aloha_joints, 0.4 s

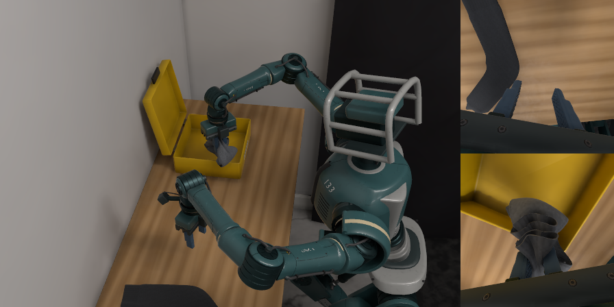R joints 115 44 -107 93 -72 91 -81, 486 -225 130, -1 -1 -100, -79 -61 1, 16. L joints 123 39 -111 93 -65 90 -151, 474 192 167, 0 0 -100, -36 -93 0, 50. Torso joints 263. Base. Camera 183 1123 1355, 14 -73 -67, -99 -17 -3
[2.140, 0.681, -1.931, 1.631, -1.137, 1.566, -2.636, 0.46, 2.003, 0.760, -1.863, 1.624, -1.263, 1.584, -1.409, 0.14, 0.263, 0.000, 0.000, 0.000]

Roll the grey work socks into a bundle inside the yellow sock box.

[2.140, 0.681, -1.931, 1.631, -1.137, 1.566, -2.636, 0.46, 1.962, 0.827, -1.842, 1.486, -1.316, 1.626, -1.907, 0.08, 0.263, 0.000, 0.000, 0.000]
